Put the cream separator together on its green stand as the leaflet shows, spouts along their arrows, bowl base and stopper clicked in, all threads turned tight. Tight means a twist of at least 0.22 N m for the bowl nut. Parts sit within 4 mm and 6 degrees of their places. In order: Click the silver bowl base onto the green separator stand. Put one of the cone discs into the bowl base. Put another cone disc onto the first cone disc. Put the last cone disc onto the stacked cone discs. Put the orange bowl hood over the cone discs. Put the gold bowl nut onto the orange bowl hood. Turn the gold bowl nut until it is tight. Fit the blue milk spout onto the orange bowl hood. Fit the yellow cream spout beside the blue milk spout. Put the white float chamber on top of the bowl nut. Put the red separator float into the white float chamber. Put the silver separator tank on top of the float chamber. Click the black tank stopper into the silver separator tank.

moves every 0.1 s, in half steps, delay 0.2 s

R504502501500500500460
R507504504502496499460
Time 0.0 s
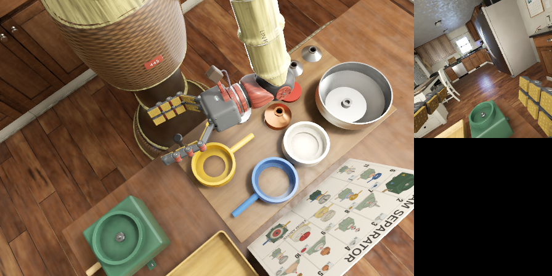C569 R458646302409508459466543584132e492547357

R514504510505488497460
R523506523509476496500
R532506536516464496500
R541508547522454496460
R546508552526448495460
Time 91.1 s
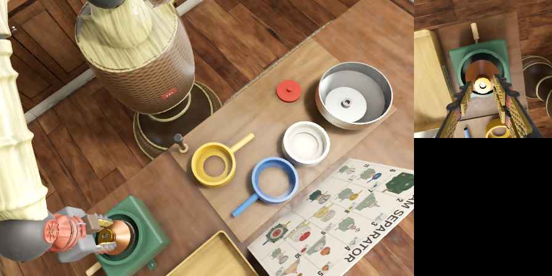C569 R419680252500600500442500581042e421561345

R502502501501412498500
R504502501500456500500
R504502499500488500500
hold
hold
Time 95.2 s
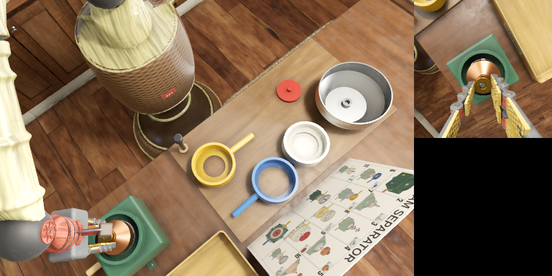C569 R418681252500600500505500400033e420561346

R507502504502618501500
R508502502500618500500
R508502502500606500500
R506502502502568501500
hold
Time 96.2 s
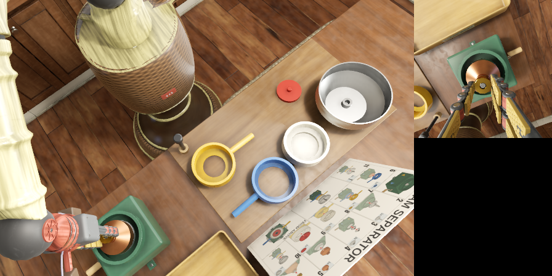C569 R419681253500600500404500472033e421561346

hold
R504502499
hold
R501504498500470500500
R501504498500426500500
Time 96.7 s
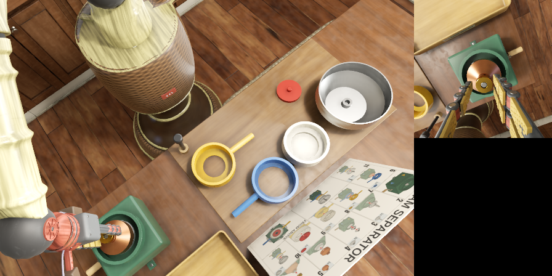C569 R419681253500600500404500472043e421560346

R501502498500394500500
R502502499500384500500
R502502499501382498500
R502502499501382498500
R503502497500382500500
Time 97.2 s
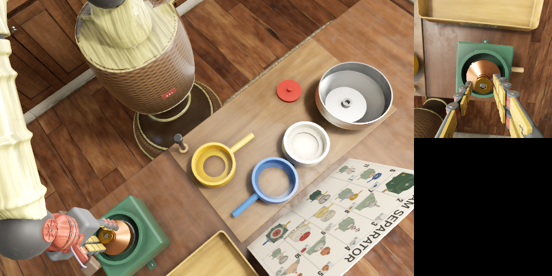C569 R418681252500600500439500421043e421561346

R503504497500382500500
R505504497500382500500
R505504497501384498500
R505502497501384498500
R504502499500382500500
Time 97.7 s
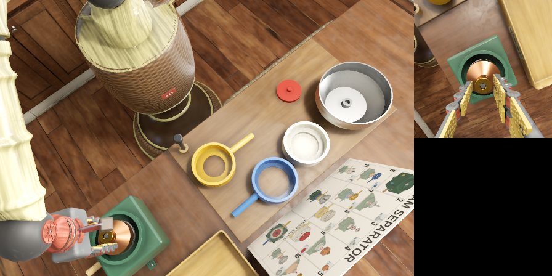C569 R418681252500600500537500407043e421561345

R504502499500382500500
R506502500500382500500
R505504497500384500500
R505504497500382500500
R506504500500382500500
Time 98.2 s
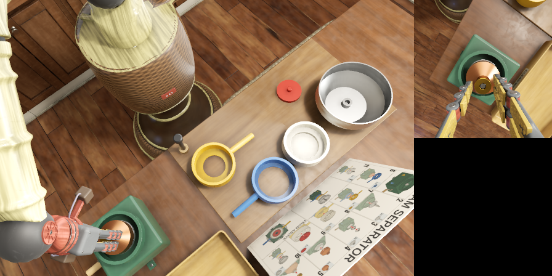C569 R419681252500600500599500484043e421561345

R506502502501382498500
R506502502501384498500
R506502502500384500500
R506502502500382500500
R506502502500382500500
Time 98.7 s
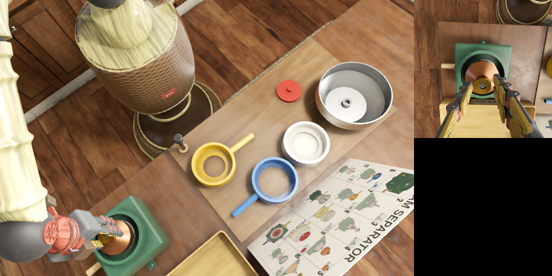C569 R419681252500600500565500576043e421561345

R504502501501382498500
R504504501500382500500
R501502502500384500500
R503502503500384500500
R501502502501382498500
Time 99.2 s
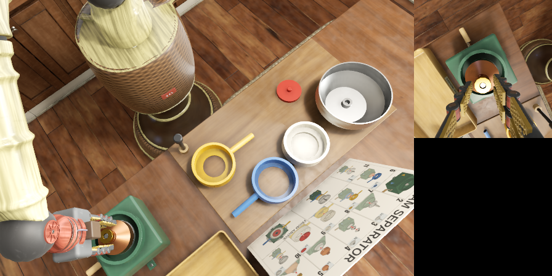C569 R419681252500600500468500595043e421561345

R502504501501382498500
R502504501501412498500
R504502499500456500500
hold
hold
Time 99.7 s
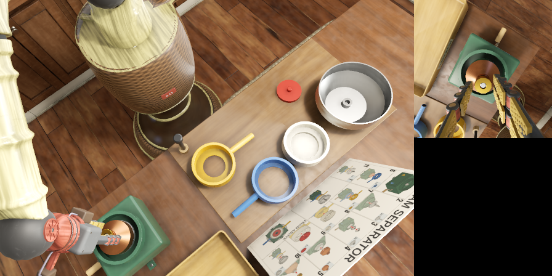C569 R419681253500600500404500528043e421561346

hold
R502504501500500500478
hold
hold
R504502499
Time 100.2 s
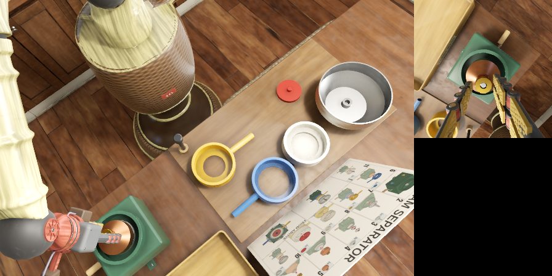C569 R419681253500600500403500523043e421561346

hold
hold
hold
hold
hold
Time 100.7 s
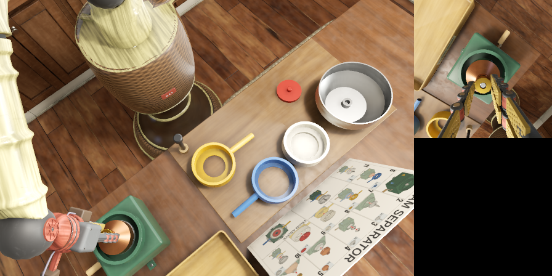C569 R419681253500600500403500523033e421561346

hold
R504502499502510501500
R504502499501550502500
R504502499499592502500
R506502500499614502500
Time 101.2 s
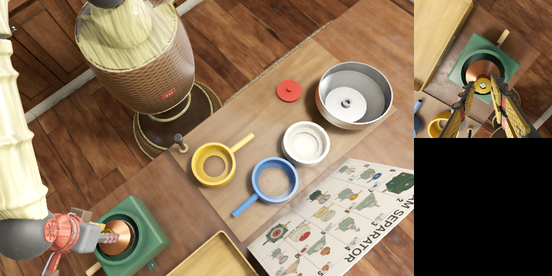C569 R419681253500600500404500528032e421561346

R504502499499618502500
R504502499501618502500
R504502499501618502500
R504502499501618502500
R504502499502618501500
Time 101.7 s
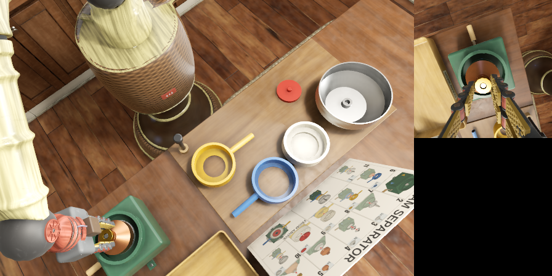C569 R419681252500600500470500595031e421561346

R504502499502616501500
R502502499501616502500
R502502501501618502500
R502502501499618502500
R502502501500618500500
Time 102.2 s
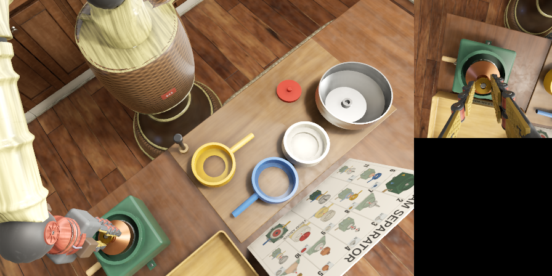C569 R419681252500600500566500575031e421562345

R502502501500618500500
R504502501501618502500
R504502501501618502500
R504502501499618502500
R504502501499618502500
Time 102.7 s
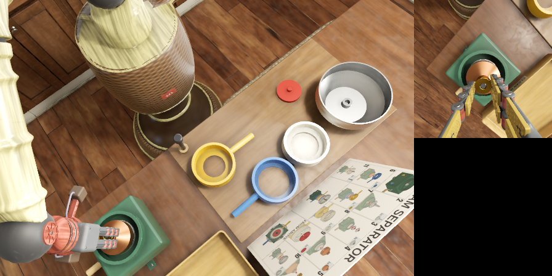C569 R419681252500600500598500482031e421562345

R504502501501618502500
R504502501502618501500
R503502503501618502500
R503502503501618502500
R503502503501618502500
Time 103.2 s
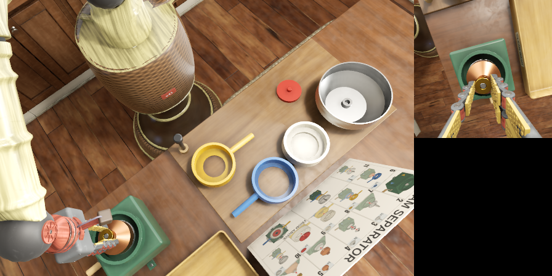C569 R418681252500600500535500406031e421562345

R505502504502618501500
R506502502501618502500
R506502502501618502500
R506502502501618502500
R506502502499606502500
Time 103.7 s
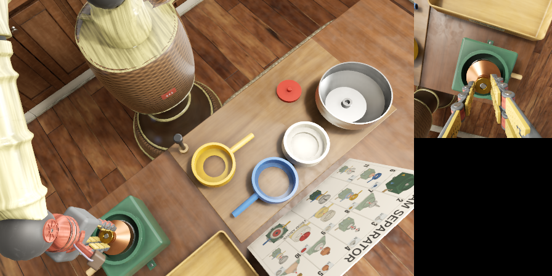C569 R419681252500600500438500422031e421562346

R506502502499568502500
hold
hold
R504502501500500500511
hold
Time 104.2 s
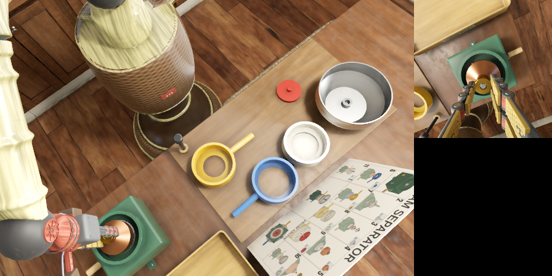C569 R419681252500600500404500471031e421562346

hold
hold
hold
hold
hold
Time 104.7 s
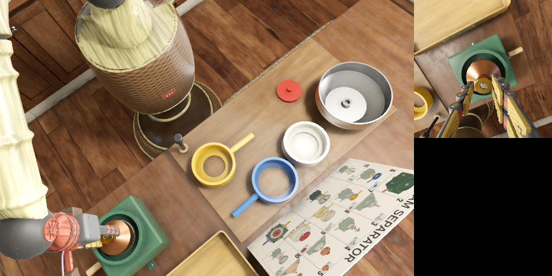C569 R419681253500600500404500472040e421561346

R502502499500470500500
R502502499500426500500
R501502498500394500500
R501504498500384500500
R502504499500382500500
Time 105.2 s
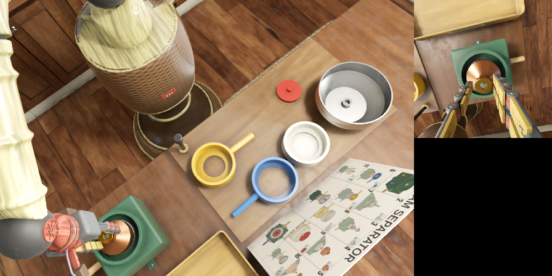C569 R419681253500600500418500443042e421562346

R502502499500382500500
R502502499501382498500
R503502497501382498500
R503504497500382500500
R505502497500384500500
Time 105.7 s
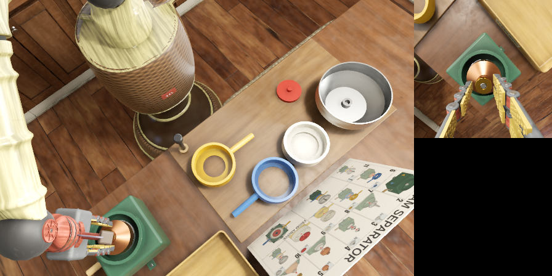C569 R418681252500600500507500400042e421562346

R505502497502384501500
R505502497501382498500
R505504497501382498500
R504504499500382500500
R506502500500382500500
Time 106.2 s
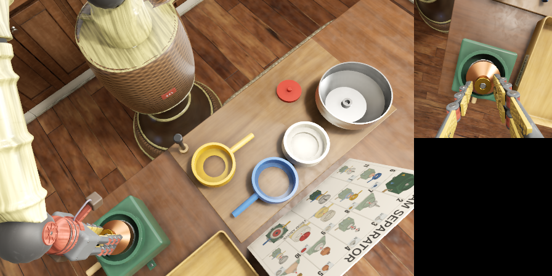C569 R419681252500600500589500455042e421562345

R508502500500382500500
R506502500501384498500
R506502500501384498500
R504502499501382498500
R506502502500382500500
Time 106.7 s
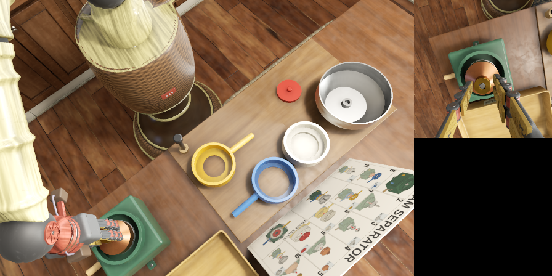C569 R419681252500600500585500553042e421562345

R506504502500382500500
R506504502500384500500
R504504501501384498500
R503502503501382498500
R501502502501382498500
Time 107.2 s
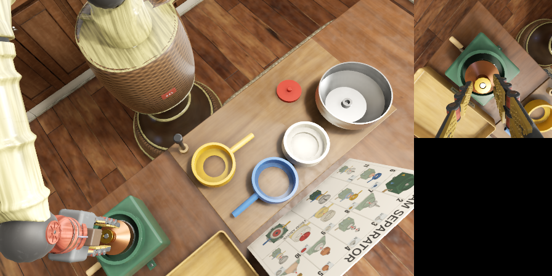C569 R420681252500600500499500600042e421562345

R501502502500382500500
R502502501500382500500
R504502501501384498500
R504502501501412498500
R502504501500456500500
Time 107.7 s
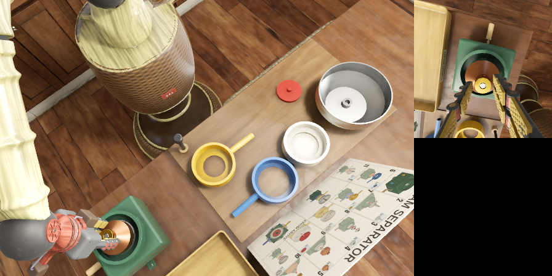C569 R419681253499600500414499550042e421562346

R502502501500488500500
hold
R504502499
R504504499500500500478
hold
hold
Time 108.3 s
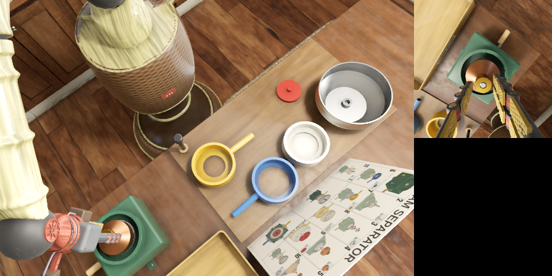C569 R419681253500600500403500523042e421562346

hold
hold
hold
hold
hold
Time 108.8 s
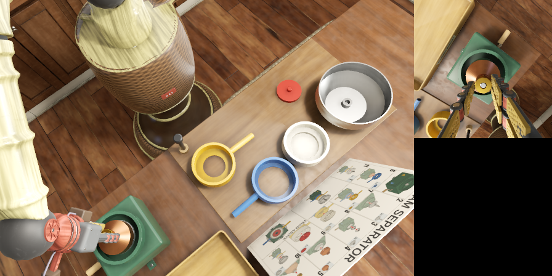C569 R419681253500600500403500523032e421562346

hold
hold
R504502499500510500500
R506502500499550502500
R507502498499592502500
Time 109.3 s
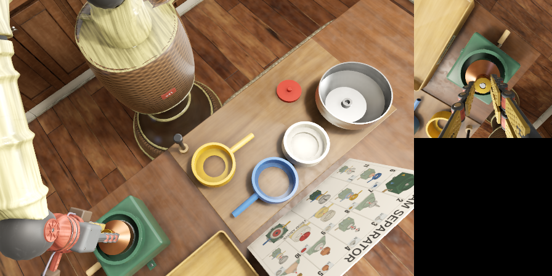C569 R419681253500600500403500523031e421562346

R507502498499614502500
R505502497501618502500
R505502497501618502500
R505502497501618502500
R503502497501618502500
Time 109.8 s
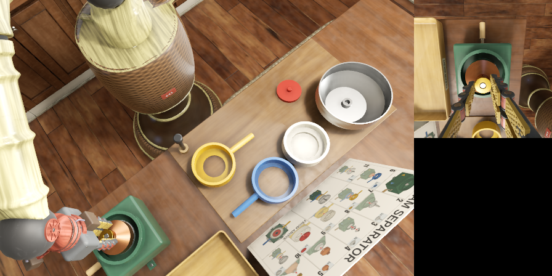C569 R419681252500600500442500582031e421562346

R502502499501618502500
R502502499501618502500
R502502499501618502500
R502502501501618502500
R502502501501618502500
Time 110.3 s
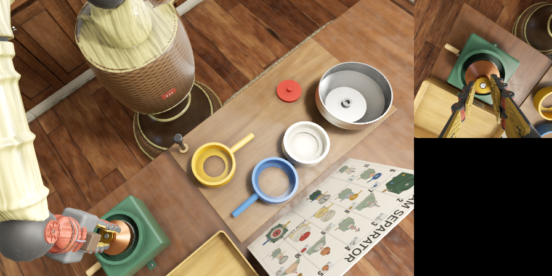C569 R420681252500600500540500591031e421562346

R502502501501618502500
R501502502501618502500
R501502502501618502500
R501502502501618502500
R503502505501618502500
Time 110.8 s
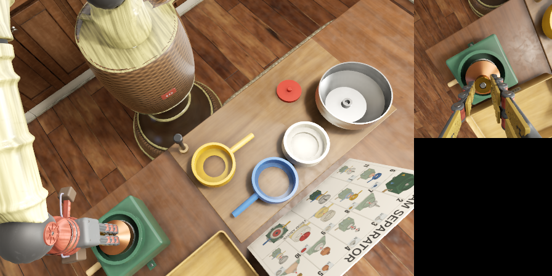C569 R419681251500600500599500513031e421562345

R503502505501618502500
R503502505501618502500
R505502505501618502500
R505502504501618502500
R505502504501618502500
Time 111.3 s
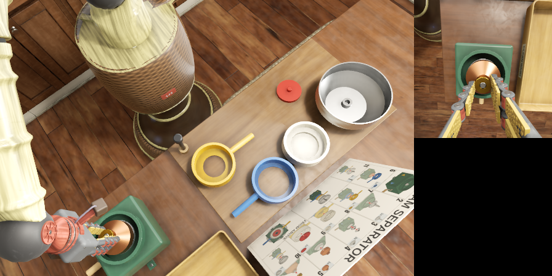C569 R418681252500600499562499421031e420562346

R507502504502618501500
R507502504502618501500
R508502502502618501500
R508502502502618501500
R508502502502618501500
